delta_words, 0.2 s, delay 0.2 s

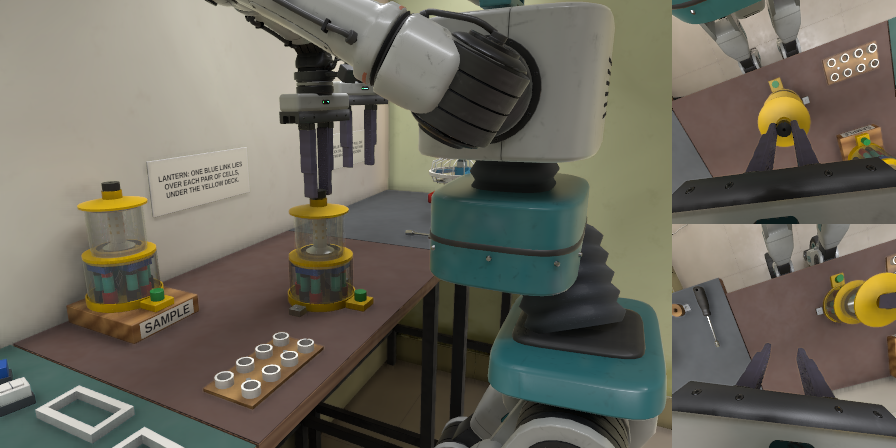R 47 134 1074, 0 100 0, -82 0 -58, 48. L -35 158 868, 0 100 0, -65 0 -76, 27. Base. Camera 367, -1 25 97, 100 2 0

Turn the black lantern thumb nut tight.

R right 0 L left 1 down 1 cw 51 close 5 B500500500
